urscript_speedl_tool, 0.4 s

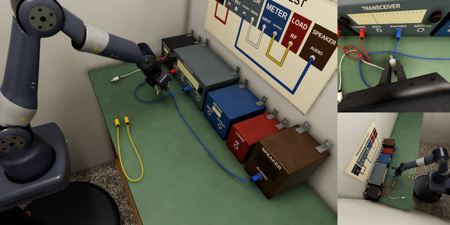R 5 633 767, 34 88 34, 70 1 -71, 16. Base. Camera 730, 3 72 70, 100 -4 0

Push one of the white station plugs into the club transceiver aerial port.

speedl(in_tool([0.052, 0.172, 0.114, -0.36, 0.01, 0.64]), a=5)
rq_move(255)
set_base([0.000, 0.000, 0.000])
